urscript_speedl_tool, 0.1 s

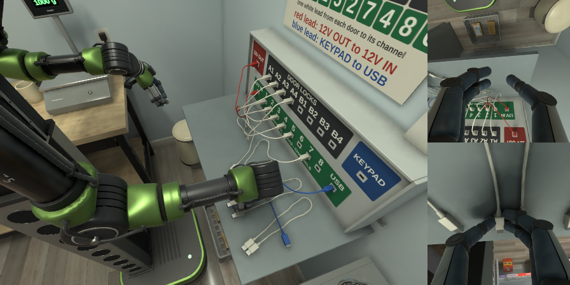R 40 639 283, -14 99 -9, 36 -4 -93, 11, tips 0 -13 144, 12 15 146, -12 15 146. L -224 492 649, 37 93 4, -10 0 99, 24, tips 0 21 146, 12 -20 146, -12 -20 146. Base. Camera 657, -4 76 64, 100 5 0

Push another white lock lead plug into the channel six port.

speedl(in_tool([0.001, -0.001, -0.007, 0.00, 0.00, 0.00]), a=5) # right
rq_move(255) # right
set_thumb([0.000, 0.000, 0.000]) # right
set_index([0.000, 0.000, 0.000]) # right
set_middle([0.000, 0.000, 0.000]) # right
speedl(in_tool([0.000, 0.000, 0.000, 0.00, 0.00, 0.00]), a=5) # left
rq_move(206) # left
set_thumb([0.000, 0.000, 0.000]) # left
set_index([0.000, 0.000, 0.000]) # left
set_middle([0.000, 0.000, 0.000]) # left
set_base([0.000, 0.000, 0.00])
